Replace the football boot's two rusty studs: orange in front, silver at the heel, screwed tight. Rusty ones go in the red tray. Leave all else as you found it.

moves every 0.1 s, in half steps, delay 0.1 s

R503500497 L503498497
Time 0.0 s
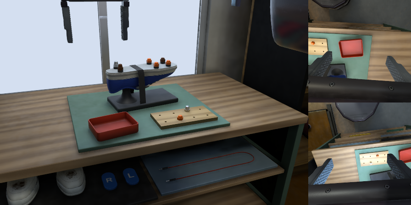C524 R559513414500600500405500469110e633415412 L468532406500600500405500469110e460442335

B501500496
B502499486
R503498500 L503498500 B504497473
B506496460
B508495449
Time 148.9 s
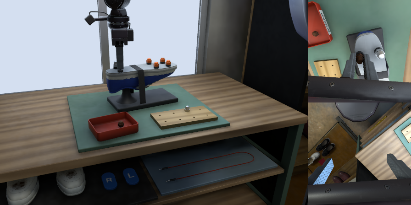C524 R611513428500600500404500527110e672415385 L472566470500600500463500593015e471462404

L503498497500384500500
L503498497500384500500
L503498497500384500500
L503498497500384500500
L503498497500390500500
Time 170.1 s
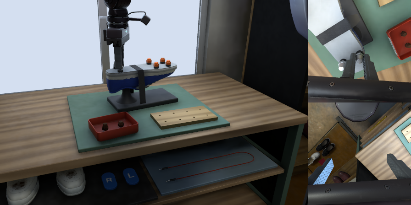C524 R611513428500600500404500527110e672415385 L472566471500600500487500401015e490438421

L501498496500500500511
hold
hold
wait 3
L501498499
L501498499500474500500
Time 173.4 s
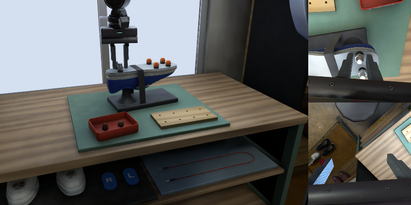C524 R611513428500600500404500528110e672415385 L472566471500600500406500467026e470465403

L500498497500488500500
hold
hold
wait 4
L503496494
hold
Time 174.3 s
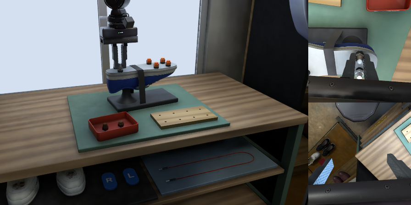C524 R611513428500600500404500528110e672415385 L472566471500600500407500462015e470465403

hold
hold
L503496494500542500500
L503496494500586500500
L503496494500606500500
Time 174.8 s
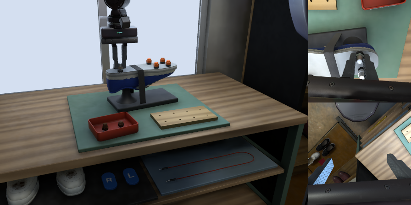C524 R611513428500600500404500528110e672415385 L472566471500600500401500483015e470465403

L503496494500614500500
L502496493500618500500
L500496494500618500500
L500496494500618500500
L500496494500618500500
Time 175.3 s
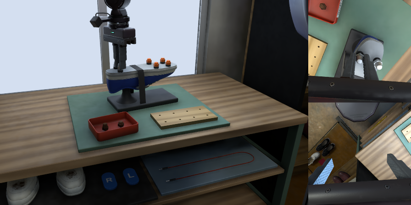C524 R611513428500600500404500528110e672415385 L473566471500600500439500580015e471462404

L500496494501618501500
L500496494500616500500
L499496496500616500500
L499496496500618500500
L500496497500618500500e514476517
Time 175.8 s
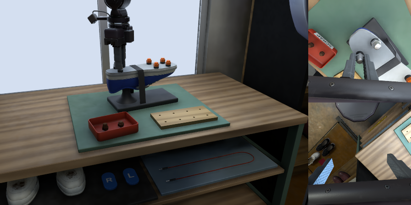C524 R611513428500600500404500527110e672415385 L473566470500600500545500589015e472457406

L500496497500618500500
L500496497500618500500
L500496497500618500500
L500496497500616500500
L500496497500616500500
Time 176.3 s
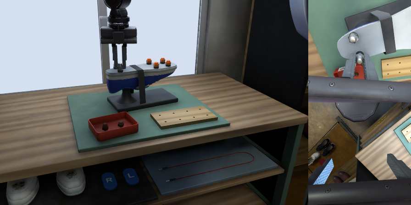C524 R611513428500600500404500527110e672415385 L472566470500600500600500498015e477450410

L500496497500616500500
L500496497500616500500
L501496496500616500500
L501496496500614500500
L501496496499610501500
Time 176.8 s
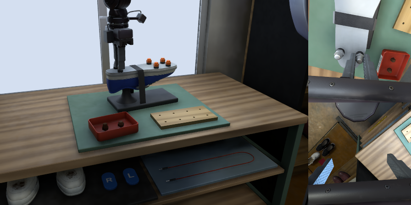C524 R611513428500600500404500527110e672415385 L472566470500600500542500409015e484442416

L501496496499596501511
L501496496500556500500
L501496496500518500500
hold
hold
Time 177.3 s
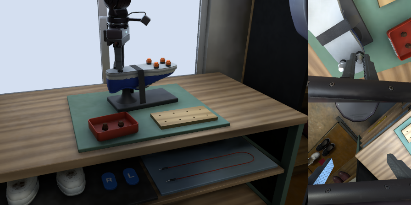C524 R611513428500600500404500528110e672415385 L472566470500600500487500401026e489438421

L503496497
L501498499500494500500
L501498499500460500500
L501498499500420500500
L500498497500398500500
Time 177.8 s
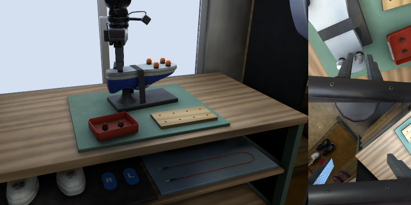C524 R611513428500600500404500528110e672415385 L472566470500600500508500400026e488439420

L501498496501388501500
L501498496501384501500
L503498497500384500500
L501498499500384500500
L501498499500384500500
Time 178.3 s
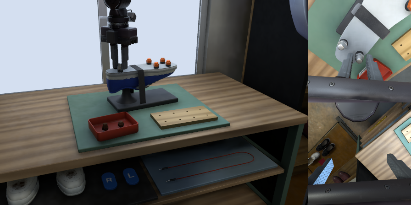C524 R611513428500600500404500527110e672415385 L472566470500600500596500471026e479447411

L501498496500384500500
L501498496500384500500
L500498497500384500500
L500498497499384501500
L501498496499384501500
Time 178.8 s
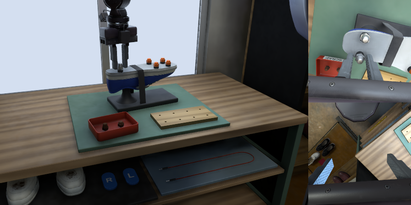C524 R611513428500600500404500527110e672415385 L472566470500600500575500566026e474454407

L503498497500384500500
L503496497500384500500
L501498496500384500500
L500498497501384501500
L501498496500384500500
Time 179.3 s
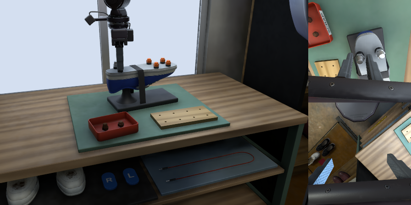C524 R611513428500600500404500528110e672415385 L472566470500600500464500593026e471461404

L503498497500384500500
L501498499500384500500
L500498497500384500500
L501498496500386500500
L501498496500392500500
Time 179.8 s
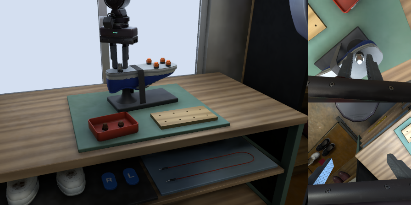C524 R611513428500600500404500528110e672415385 L472566470500600500400500509026e470464403

L503498497500406500474
L503498497500442500500
L501498499500476500500
hold
hold
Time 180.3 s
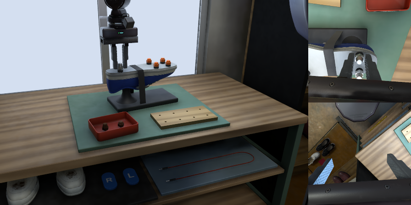C524 R611513428500600500404500527110e672415385 L472566470500600500407500462016e470466402

L501498496500500500500
hold
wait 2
L501498496500542500500
L501498496500586500500
L501498496500606500500
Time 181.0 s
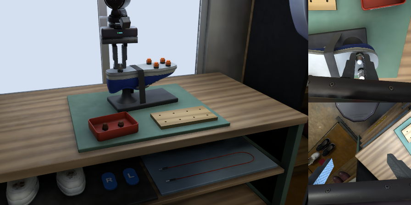C524 R611513428500600500404500528110e672415385 L472566470500600500400500493015e470465403

L501498496500614500500
L501498496500616500500
L501498496500616500500
L501498496500616500500
L501498496500616500500
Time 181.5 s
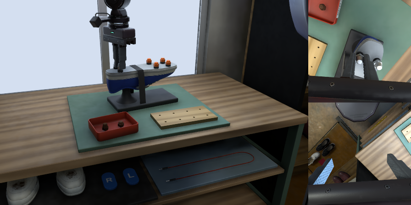C524 R611513428500600500404500528110e672415385 L472566470500600500449500586015e471461404

L501498496500616500500
L501498496500616500500
L501498496500616500500
L501498496500616500500e511480517
L501498496500616500500
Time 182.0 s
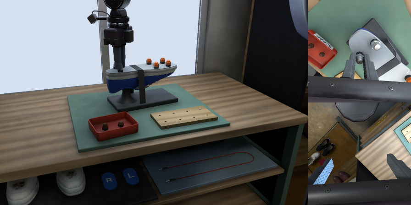C524 R611513428500600500404500528110e672415385 L472566471500600500555500584015e473456406

L501498496500616500500
L501498496500616500500
L501496496500616500500
L501496496500616500500
L501496496500616500500
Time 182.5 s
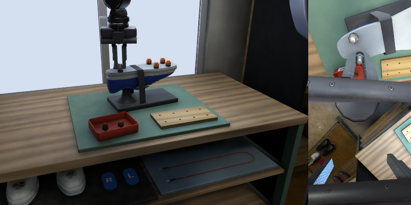C524 R611513428500600500404500527110e672415385 L472566471501600500599499487015e477449411

L501496496501616501500
L500496494500616500500
L500496494499616501500
L500496494499616501500
L501496496500610500500
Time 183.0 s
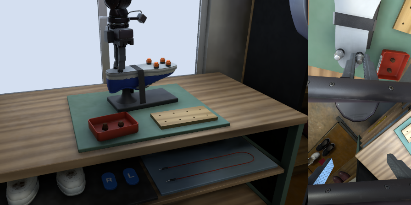C524 R611513428500600500404500528110e672415385 L473566470500600500532500405015e485441417

L500496497500596500511
L500496497500558500500
hold
hold
L500498497500492500500
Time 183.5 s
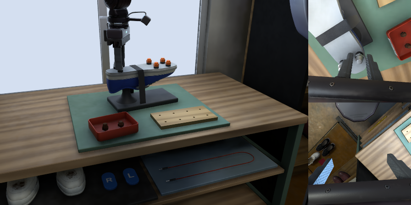C524 R611513428500600500404500527110e672415385 L472566470500600500486500401026e489438420

L500498497500458500500
L503498497501422501500
L503498497501400501500
L500498497500388500500
L500498497500384500500
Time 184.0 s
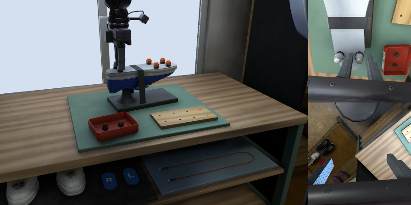C524 R611513428500600500404500527110e672415385 L472566470500600500557500418026e483443415

L501498499500384500500
L503498497500384500500
L501498496500384500500
L501498496499384501500
L501498496499384501500
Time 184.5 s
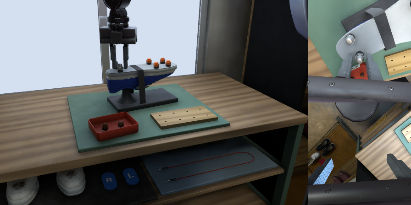C524 R611513428500600500404500527110e672415385 L472566470501600500600499504026e477450410

L503498497500384500500
L501498499501384501500
L500498497501384501500
L501498496500384500500
L501498496500384500500
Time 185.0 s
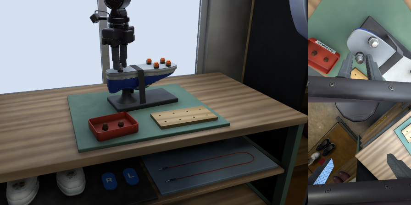C524 R611513428500600500404500527110e672415385 L472566470500600500530500595026e472458405

L501498499500384500500
L501498499500384500500
L501498496500384500500
L501498496500384500500
L503496497500384500500
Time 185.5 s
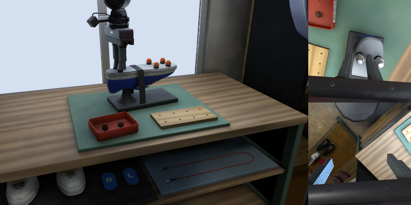C524 R611513428500600500404500528110e672415385 L472566470500600500427500569026e470462403

L501498496500384500500
L500498497500384500500
L501498499500392500500
L503498497500406500474
L501498496500442500500
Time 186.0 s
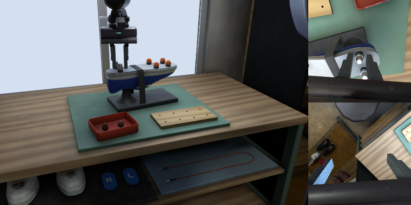C524 R611513428500600500404500528110e672415385 L472566470500600500404500472026e470465403

L501498496500476500500
hold
hold
hold
hold
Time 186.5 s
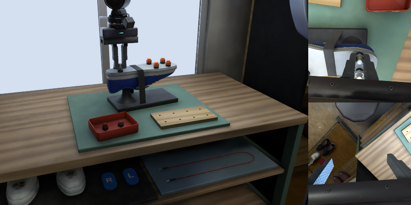C524 R611513428500600500404500528110e672415385 L472566470500600500407500462015e470465403

L500498497500542500500
L500498497500586500500
L501498499500606500500
L501498499500612500500
L503498497500616500500
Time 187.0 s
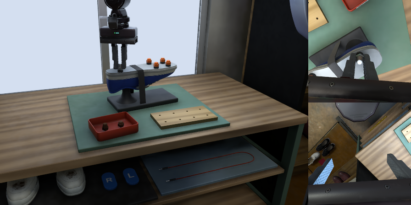C524 R611513428500600500404500527110e672415385 L472566470500600500403500525015e470464403

L503498497500616500500
L503498497500616500500
L503498497500616500500
L503498497500616500500
L501498496500616500500
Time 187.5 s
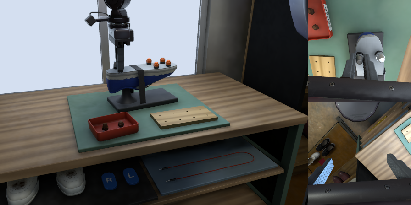C524 R611513428500600500404500527110e672415385 L472566470500600500480500598015e471461404

L501498496500616500500
L503498494500616500500
L503498494500616500500e512478516
L503498494500616500500
L503498494500618500500
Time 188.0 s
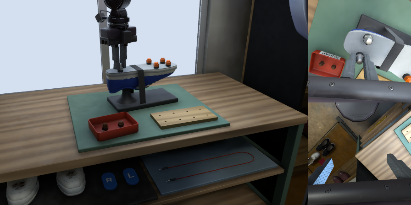C524 R611513428500600500404500528110e672415385 L472566471500600501586500552015e474454407

L503498494500618500500
L501498496499616501500
L500498494499616501500
L500498494500616500500
L500498494500616500500
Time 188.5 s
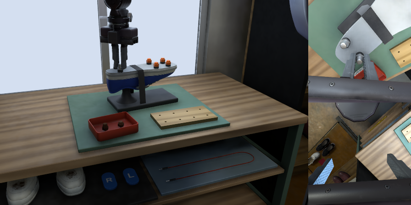C524 R611513428500600500404500528110e672415385 L473566471500600501584500445015e480446412

L500498494499616501500
L500498494499614501500
L499498496499608501500
L499498496500596500511
L499498496500558500500
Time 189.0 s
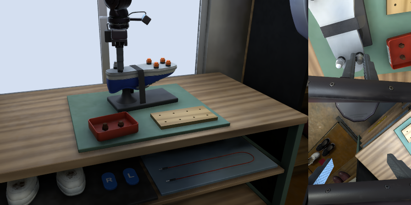C524 R611513428500600500404500528110e672415385 L473566470501600500495500400015e487439419

hold
L499498496499502501500
hold
hold
L504496499501492501500
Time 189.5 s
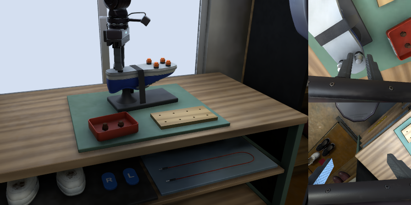C524 R611513428500600500404500527110e672415385 L472567470500600499486500401026e488439420

L503496497501458501500
L500498497500422500500
L500498497500400500500
L500498497500388500500
L501498499500384500500
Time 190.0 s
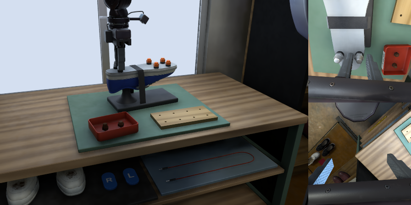C524 R611513428500600500404500527110e672415385 L472566470500600499557499418026e482444415

L501498499501384501500
L503498497501384501500
L503498497500384500500
L501498496500384500500
L500498497500384500500
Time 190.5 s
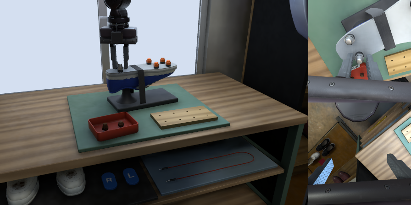C524 R611513428500600500404500528110e672415385 L472566470500600500599500515026e475452409

L500498497500384500500
L501498496500384500500
L503498497499384501500
L503498497499384501500
L503498497501384501500
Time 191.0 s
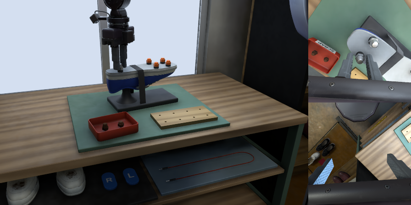C524 R611513428500600500404500527110e672415385 L472566470500600500530500596026e472459405

L500498497501384501500
L501498496500384500500
L500498497500384500500
L500498497500384500500
L503498497500384500500
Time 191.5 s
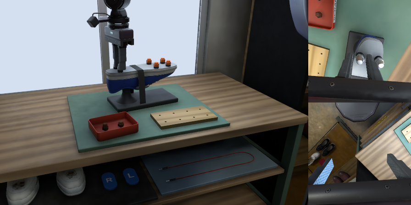C524 R611513428500600500404500528110e672415385 L472566470500600500427500569026e470463404

L503498497500384500500
L501496499500384500500
L501498496500392500500
L501498496500408500474
L503498497500442500500
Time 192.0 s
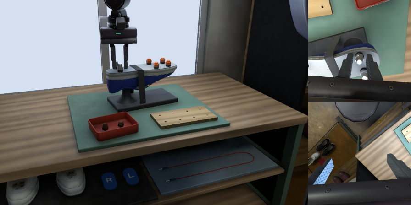C524 R611513428500600500404500528110e672415385 L472566470500600500402500480026e470465403

L501498499500476500500
L500498497500492500500
hold
hold
hold
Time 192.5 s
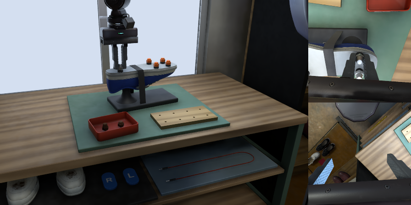C524 R611513428500600500404500528110e672415385 L472566470500600500408500462015e469466403

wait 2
L501498496501544501500
L501498496500586500500
L501498496500604500500
L501498496500612500500
L501498496500616500500
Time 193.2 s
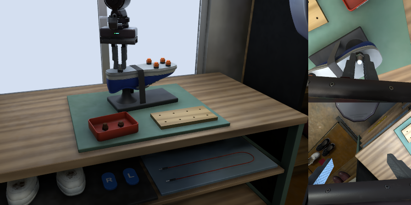C524 R611513428500600500404500527110e672415385 L472566470500600500407500536015e470464403

L501498496500616500500
L501498496500618500500
L501498496500616500500
L501498496500616500500
L501498496500616500500
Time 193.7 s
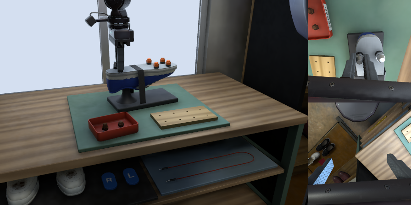C524 R611513428500600500404500527110e672415385 L472566470500600500491500600015e471460405

L501498496500616500500
L501498496500616500500
L501496496500616500500
L501496496500616500500
L501496496500618500500
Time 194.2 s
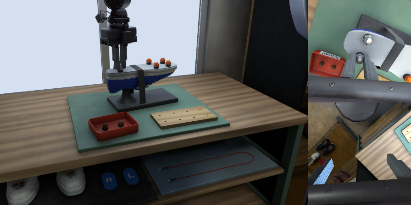C524 R611513428500600500404500528110e672415385 L472566471500600500579500561015e473456406

L501496496500616500500
L501496496500616500500e521472524
L501496496500616500500
L501496496499616501500
L500496494499616501500
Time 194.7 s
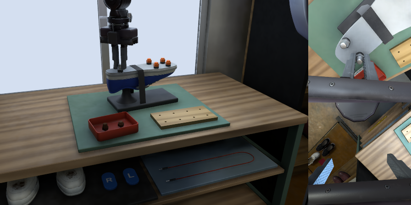C524 R611513428500600500404500528110e672415385 L472567471500600500584500446015e479447412

L500496494500616500500
L500496494500616500500
L500496494499610501500
L500496497499596501511
L500496497500556500500
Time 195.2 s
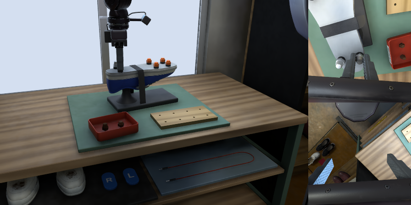C524 R611513428500600500404500528110e672415385 L473567470500600500503500400015e486441418

L500496497500518500500
hold
hold
hold
L503498497500494500500
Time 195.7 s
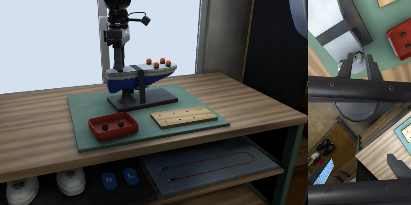C524 R611513428500600500404500527110e672415385 L472566470500600500487500401026e488439420

L501498496500460500500
L500498497501420501500
L500498497501398501500
L503498497500388500500
L503498497500384500500
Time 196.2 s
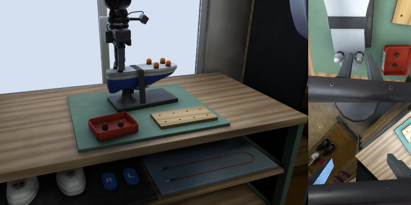C524 R611513428500600500404500528110e672415385 L472566470500600500548500412026e483442416

L501498499500384500500
L500498497500384500500
L501498496500384500500
L501498496500384500500
L500498497499384501500
